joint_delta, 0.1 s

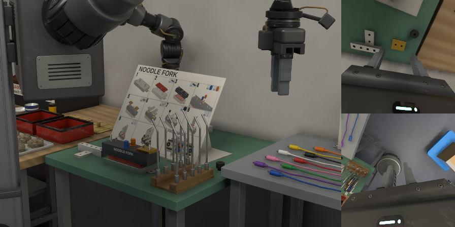R joints 138 53 -130 117 -78 24 -23, 440 -400 351, 0 0 -100, -17 -99 0, 28. L joints 91 48 -124 52 -63 21 129, 556 586 105, -1 -1 -100, -50 87 0, 66. Torso joints 826. Base. Camera -102 -1278 549, 32 92 -24, 94 -33 0

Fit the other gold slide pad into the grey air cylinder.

R500501500501500499500500 L418459511401543525476500 B500500500
